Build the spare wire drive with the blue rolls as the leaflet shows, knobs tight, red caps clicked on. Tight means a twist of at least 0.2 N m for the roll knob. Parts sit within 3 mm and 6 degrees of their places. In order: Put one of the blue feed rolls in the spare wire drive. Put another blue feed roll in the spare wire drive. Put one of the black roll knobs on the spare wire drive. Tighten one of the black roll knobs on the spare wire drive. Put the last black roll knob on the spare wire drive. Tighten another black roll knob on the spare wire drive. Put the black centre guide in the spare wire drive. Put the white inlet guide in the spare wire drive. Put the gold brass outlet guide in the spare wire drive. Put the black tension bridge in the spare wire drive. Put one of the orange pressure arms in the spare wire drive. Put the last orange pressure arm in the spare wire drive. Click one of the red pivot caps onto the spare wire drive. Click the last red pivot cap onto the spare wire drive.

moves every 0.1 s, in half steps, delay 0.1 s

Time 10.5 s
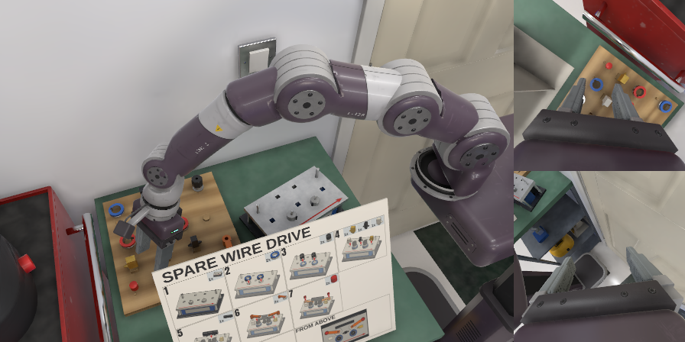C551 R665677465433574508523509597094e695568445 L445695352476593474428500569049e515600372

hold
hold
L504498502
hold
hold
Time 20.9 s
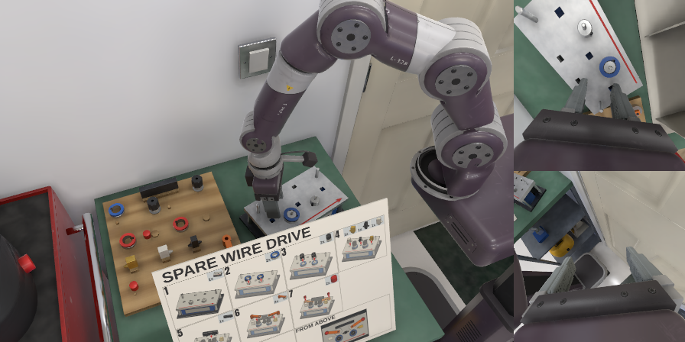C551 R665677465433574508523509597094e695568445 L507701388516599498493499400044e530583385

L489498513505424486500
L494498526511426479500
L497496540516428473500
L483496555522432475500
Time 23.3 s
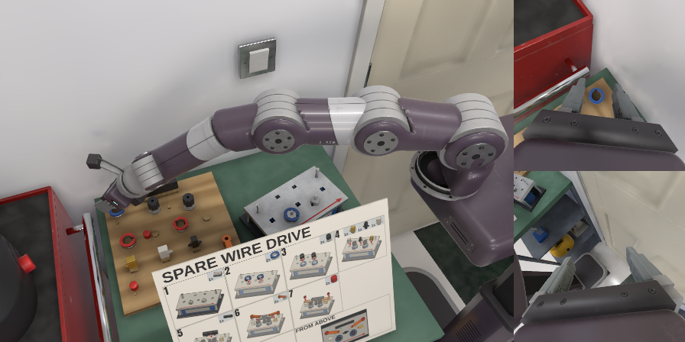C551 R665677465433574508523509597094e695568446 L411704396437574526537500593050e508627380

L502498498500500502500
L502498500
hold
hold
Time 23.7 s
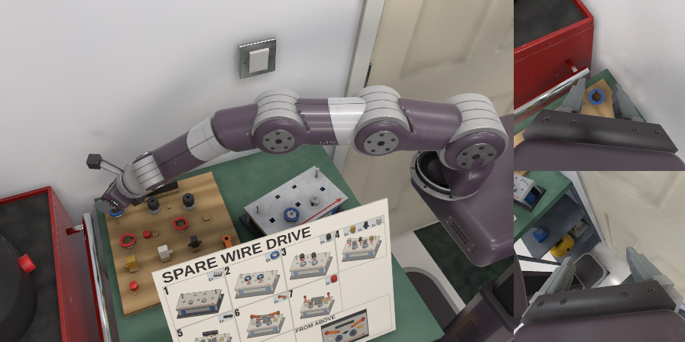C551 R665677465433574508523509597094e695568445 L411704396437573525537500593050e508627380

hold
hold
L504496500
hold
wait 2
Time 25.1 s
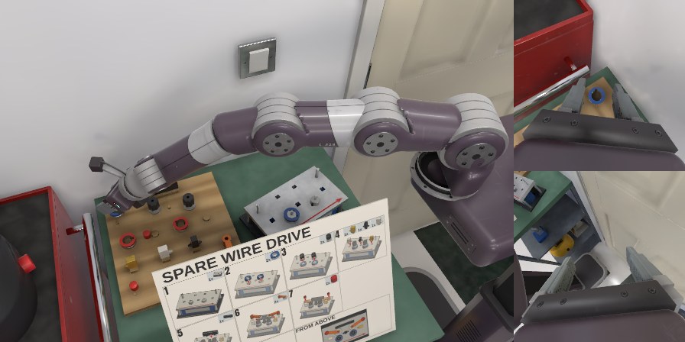C551 R665677465433574508523509597094e695568445 L411708396437573525537500593050e507630380

L502530500
L502518500
L502508500
L502502500
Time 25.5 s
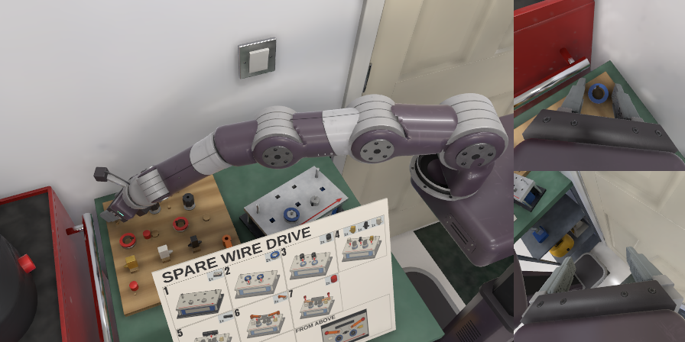C551 R665677465433574508523509597094e695568445 L411715396437573525537500593050e508637380

hold
hold
L502496498500498500460
L502496498500498500460
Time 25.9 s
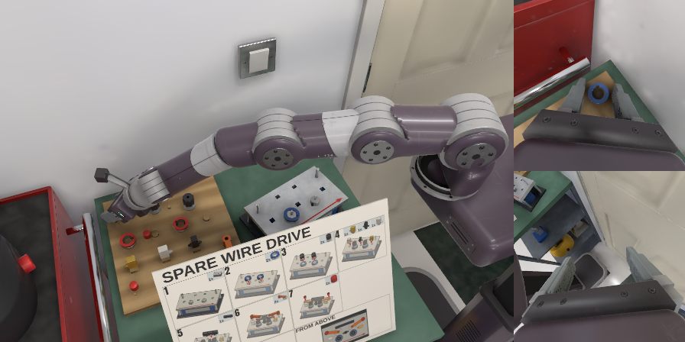C551 R665677465433574508523509597094e695568445 L411715396437573525537500593050e508638380

L502496500500500500460
hold
hold
hold
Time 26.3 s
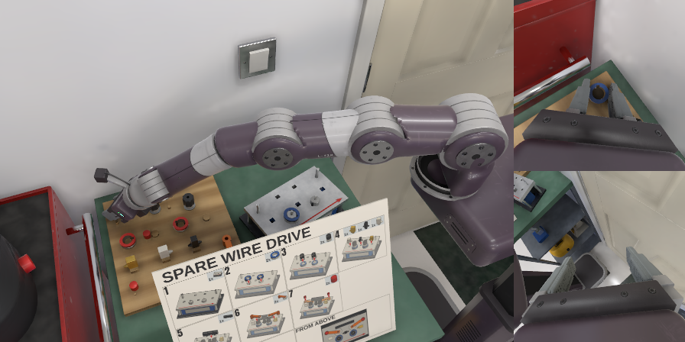C551 R665677465433574508523509597094e695568445 L411715396437573525537500593035e508638380

L504486500
L504470500
L508448500
L516426499
L538410500
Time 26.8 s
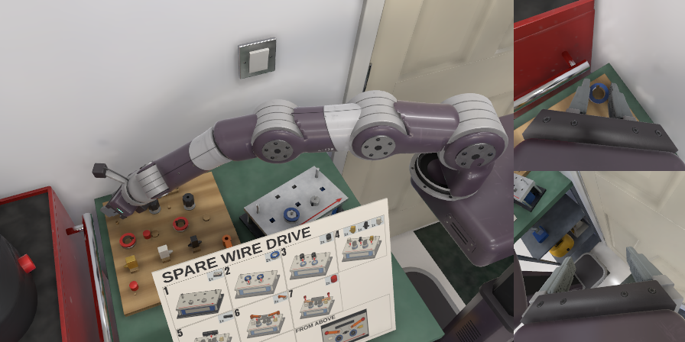C551 R665677465433574508523509597094e695568446 L411707396436573525537500593035e508626380

L562406502500504500500
L591426512500514498500
L610452527500524498500
L619476541500534498500
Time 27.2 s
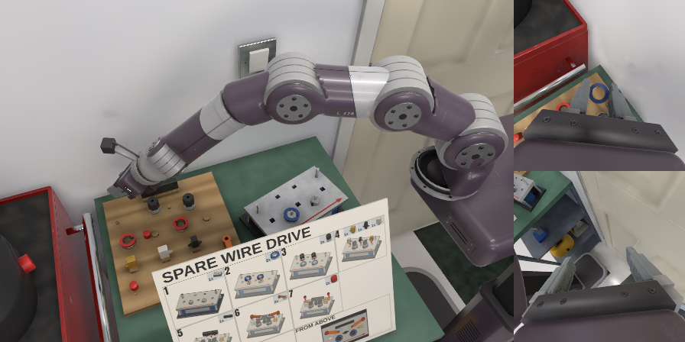C551 R665677465433574508523509597094e695568446 L426690398438573529542501591035e518602380

L621490549500542498500e546450499
L621498551502548498500e538460498
L621500551502550498500e536466498
L625500546502552498500e534472498
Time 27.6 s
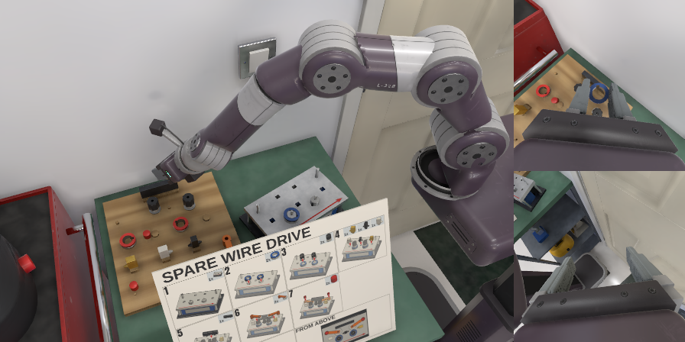C551 R665677465433574508523509597094e695567446 L448688407447573544564501576035e526595380

L627500542502552498500e530474498
L629500538502554496500
L630500536500556496500
L630498532500556498500
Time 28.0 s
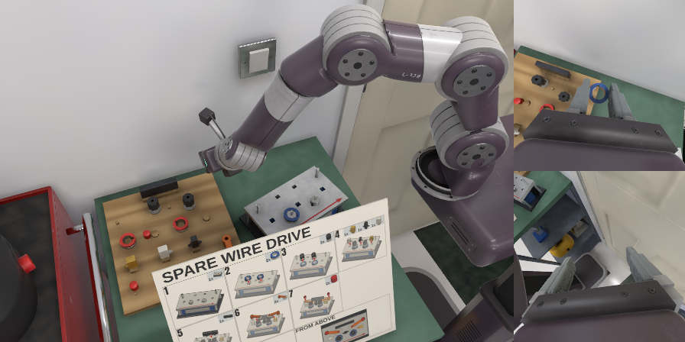C551 R665677465433574508523509597094e695567445 L475688415467573560588501547035e533589379

L630498528502558498500
L634500522502560498500
L633500514500562498500
L632500502496566498500
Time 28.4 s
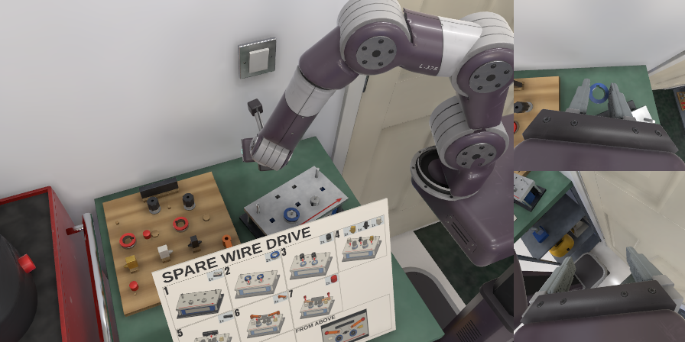C551 R665677465433574508523509597094e695568445 L506688421498574568600501501035e540584380

L626500488492568500500
L618502463482572505500
L606504437471574510500
L576504427469576518500
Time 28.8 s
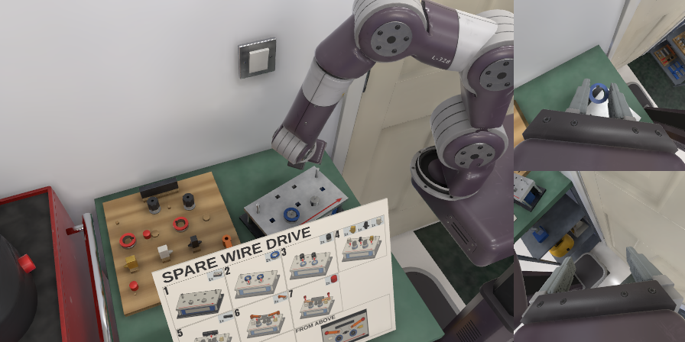C551 R665677465433574508523509597094e695568445 L532689416527581553588502453035e546578382

L550504427471578522500
L528504434476576526500
L514502443480576529500
L503502454484576529500
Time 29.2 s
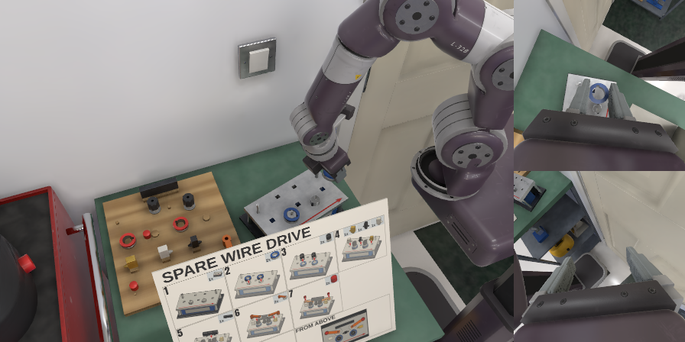C551 R665677465433574508523509597094e695568445 L541690403532592523555502416035e551574384

L496500464488578527500
L499500478493580520500
Re500500498 L507500492499582514500e515488517
L518500499500582506500
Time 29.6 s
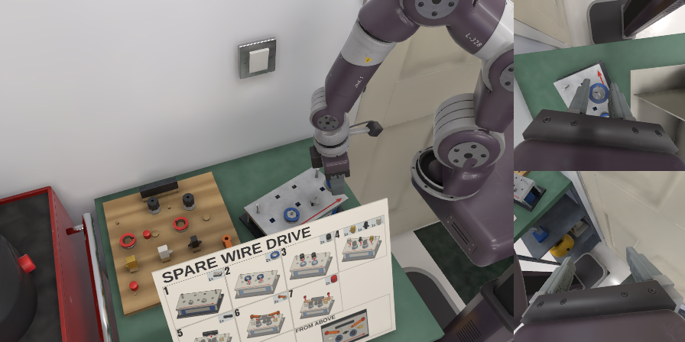C551 R665677465433574508523509597094e695568445 L542690395517598498491500400035e558570388

L524498499500580500500
Re500500498 L528498496498580494500e503492522
L528498492494580492500
L525498484489580491500
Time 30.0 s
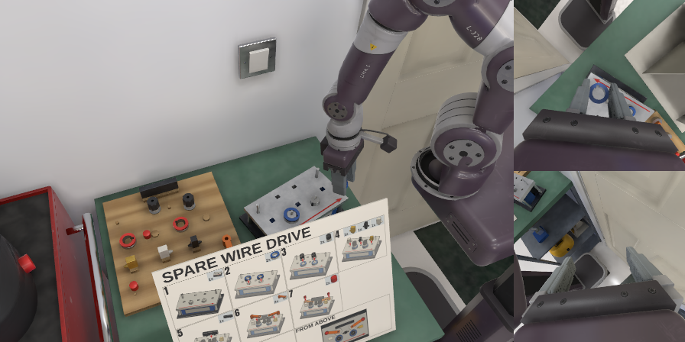C551 R665677465433574508523509597094e695568445 L547690395514598487435499424035e560568393

L521498477485578489500
L512496467477576487500
L502496462471576490500
L484496465470576496500
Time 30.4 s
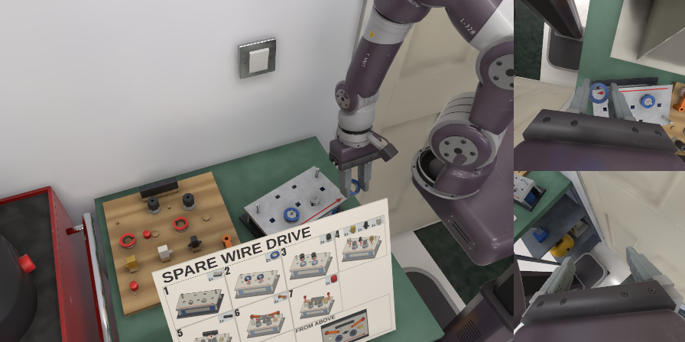C551 R665677465433574508523509597094e695568445 L551690389508594467403500475035e562570398

L468496472470574500500
L451496485470574504500
L438496498470576508500
L431498516471576514500
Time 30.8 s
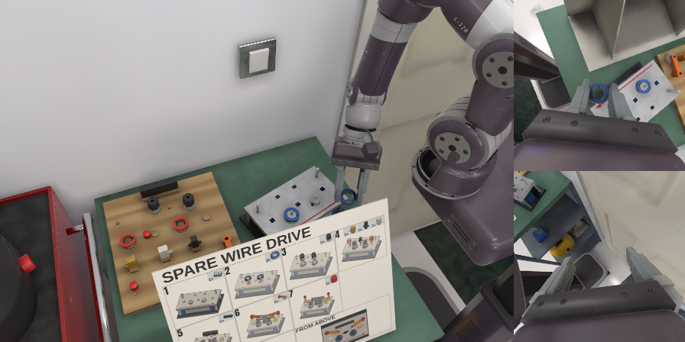C551 R665677465433574508523509597094e695568445 L545690384487585449403500525035e563573402

L432504532477570517500
L450520537487556513500
L472536536496538506500
L489536521500518502500
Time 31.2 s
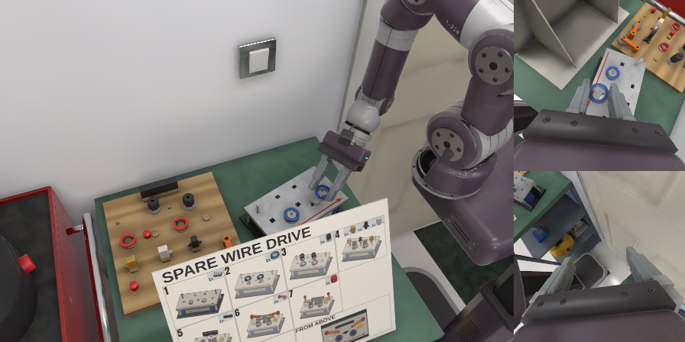C551 R665677465433574508523509597094e695568445 L531693391452573452430501571035e565584411

L498528504502506500500
L502516498
hold
hold
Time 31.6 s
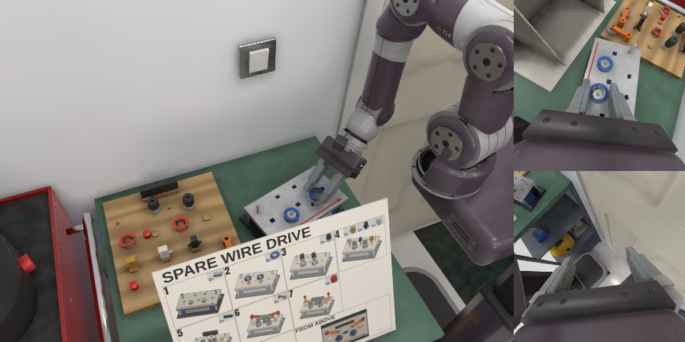C551 R665677466433574508523510597094e695568445 L530698393449573455434500575035e565587413

hold
hold
hold
L496500498
hold
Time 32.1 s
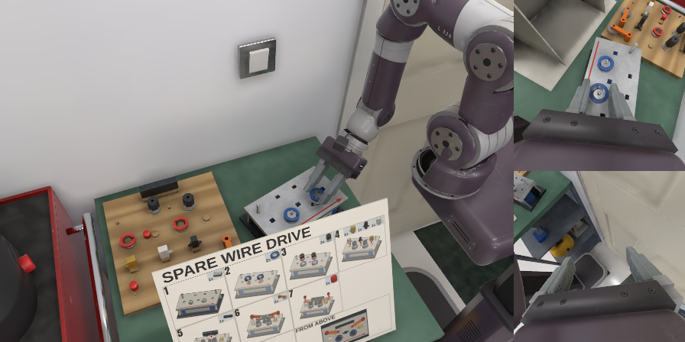C551 R665677465433574508523510597094e695568445 L530698393449573455434500575035e565587412

L498500500
hold
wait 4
L500500498
L500502498
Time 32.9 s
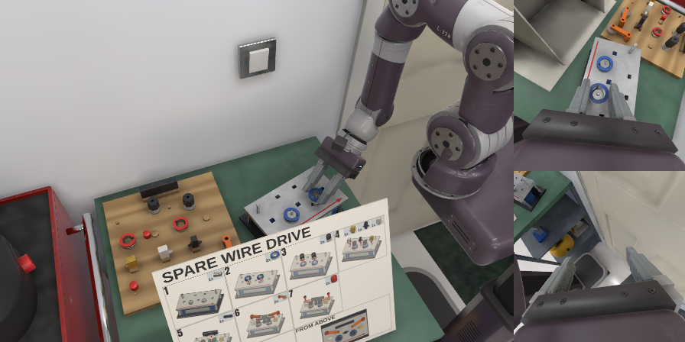C551 R665677465433574508523510597094e695568445 L530698393449573455434500575035e564587412

L500504500
L500506500
L500506500
L500506500
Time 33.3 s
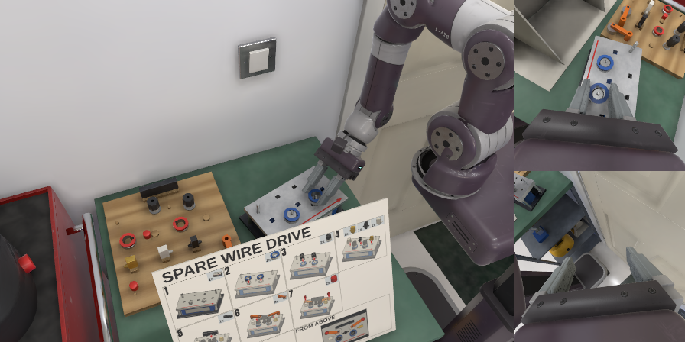C551 R665677465433574508523510597094e695568445 L529700393449573455434500575035e564589413

L500506498
L500504498
L500506498
L500508500
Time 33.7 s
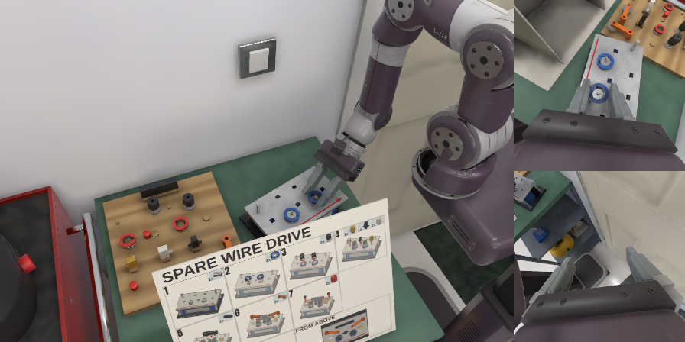C551 R665677465433574508523510597094e695568445 L529701393449573455434500575035e563590414

L500508500
L500506498
L500506498
hold
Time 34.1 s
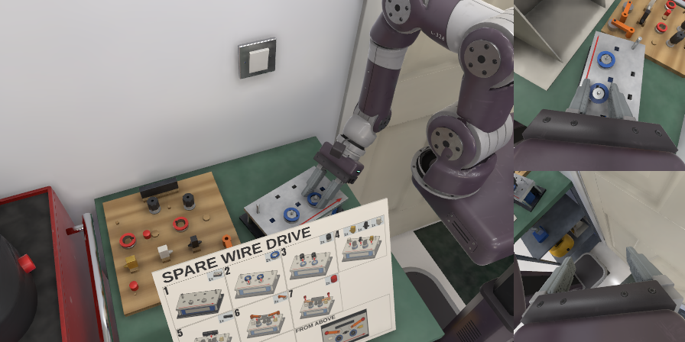C551 R665677465433574508523510597094e695568445 L529703393449573455434500575035e563592414

hold
hold
L500500498500500500510
L500500498500500500509
hold
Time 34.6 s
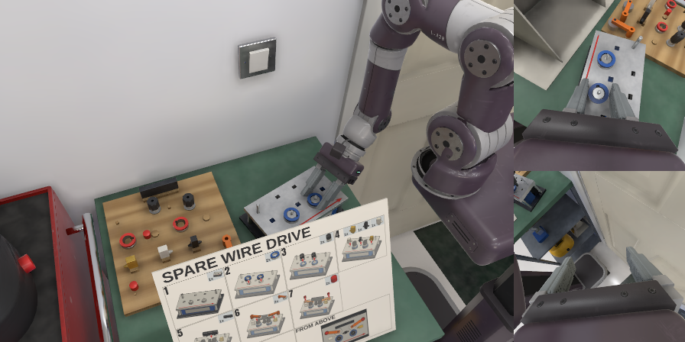C551 R665677465433574508523510597094e695568445 L529703393449573455434500575045e563592414

hold
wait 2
L500482498
L498464498
L482450499500502500500
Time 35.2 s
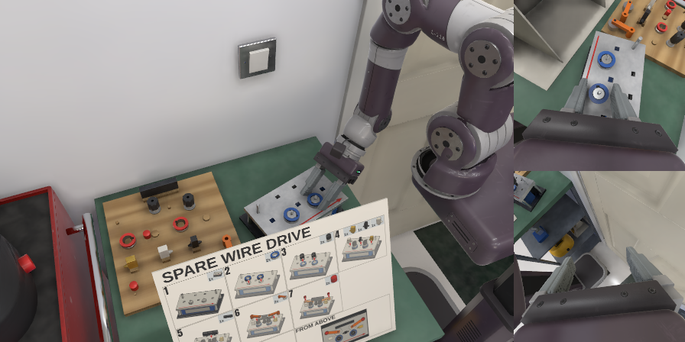C551 R665677466433574508523510597094e695568445 L529700393449573455434500575044e564588413

L462446500498506500500
L432462500498512502500
L402484502498518502490
L382496503498520502500
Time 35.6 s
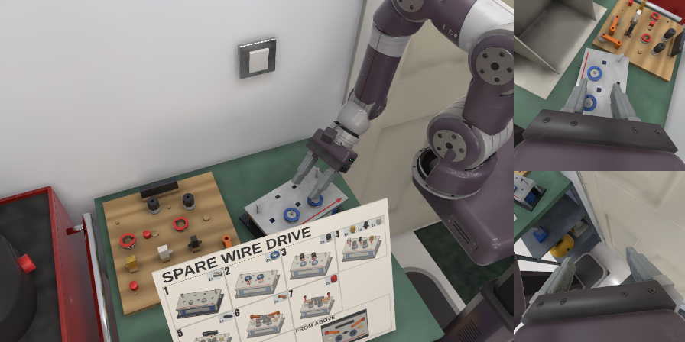C551 R665677465433574508523510597094e695568445 L521692394446573458438500578044e562582407

L372500504498522504500
L368498504498522504500
L370498506498522504500
L368496506500524504500
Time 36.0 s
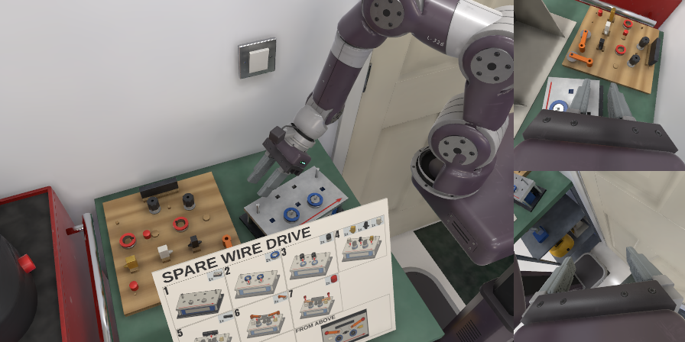C551 R665677465433574508523510597094e695568445 L490691395439571466452501588034e547587401

L368496504500524506500
L370496504500522506500
L370500506500522504500
L372506506500522504500
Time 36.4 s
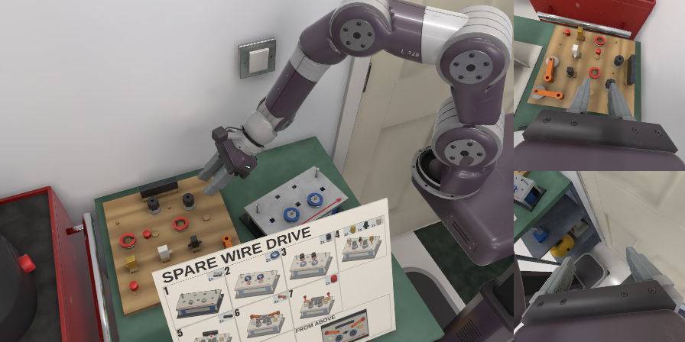C551 R665677465433574508523510597094e695568445 L461691396433570476467501594034e534594397

L378516506500520504500
L400536504502516504500
L428550502502510504500
L460544502
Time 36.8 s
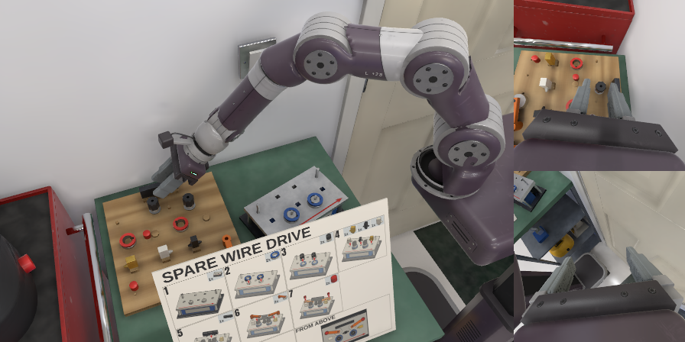C551 R665677465433574508523509597094e695568445 L437698396429569484479501598034e522607394

L484530501
L496512502500502502500
hold
hold
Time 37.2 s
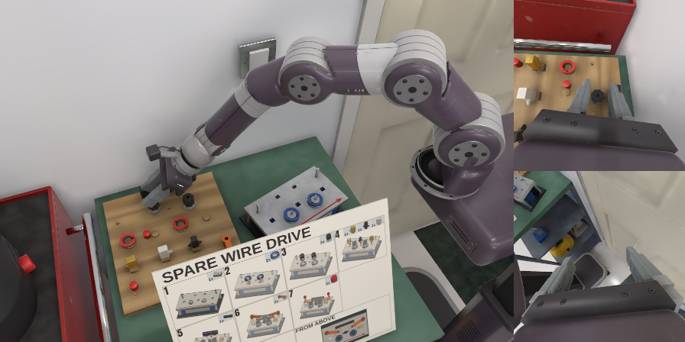C551 R665677465433574508523509597094e695568445 L433703397428568485480501598034e520612395

hold
L502500498
hold
hold
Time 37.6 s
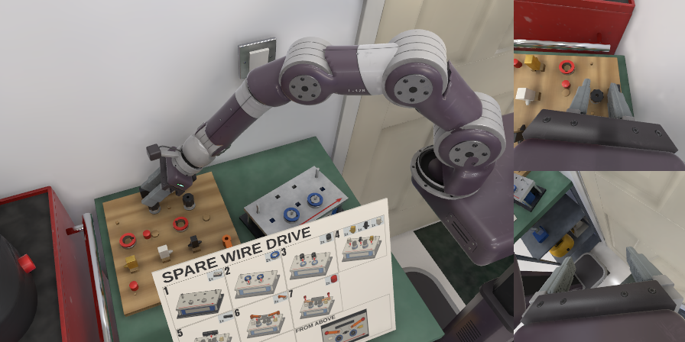C551 R665677465433574508523509597094e695568445 L433703397428568485480500598034e520612394

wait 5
L504496500
hold
hold
hold
hold
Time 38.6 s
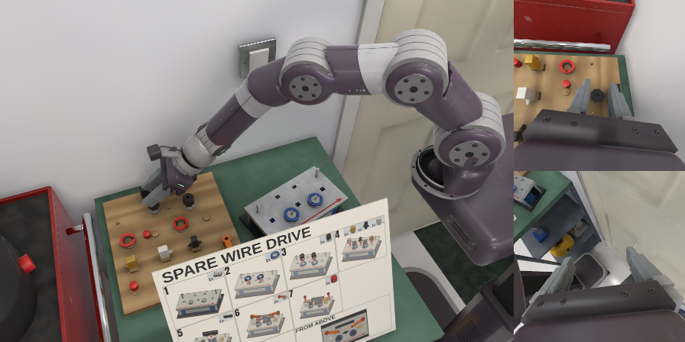C551 R665677465433574508523509597094e695568445 L434703397428568485480500598034e520612394

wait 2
L502508500
L502518500
L502528500
L502532498
L502524498
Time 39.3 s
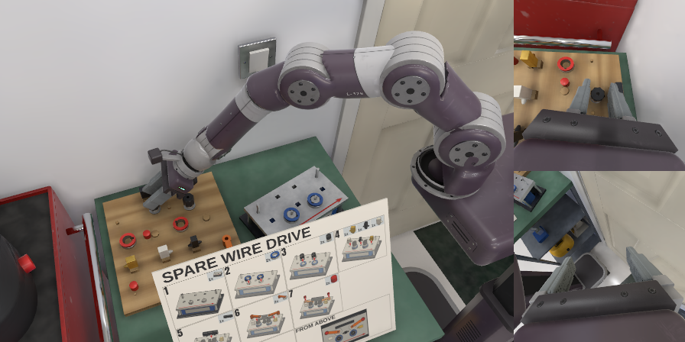C551 R665677465433574508523509597094e695568445 L434707397428568485480500598034e520616395

L502512500
hold
L502498500
hold
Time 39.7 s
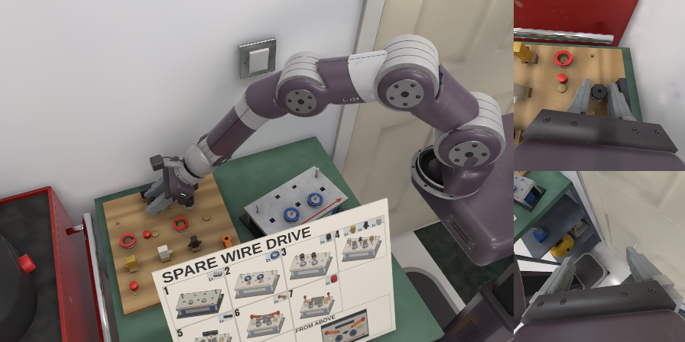C551 R665677465433574508523509597094e695568445 L434712397428568485480500598034e519619395

L502498498502500500466
hold
hold
hold
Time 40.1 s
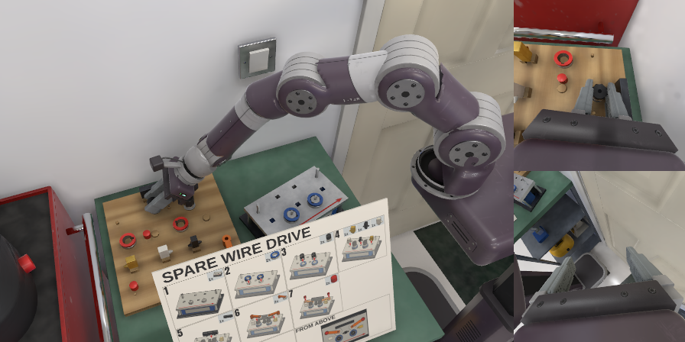C551 R665677465433574508523509597094e695568445 L433712397428568486480500598025e519619394

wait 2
L502478500
L506456500
L522430497500496500500
L542412491500492500500
L571410486500488500500
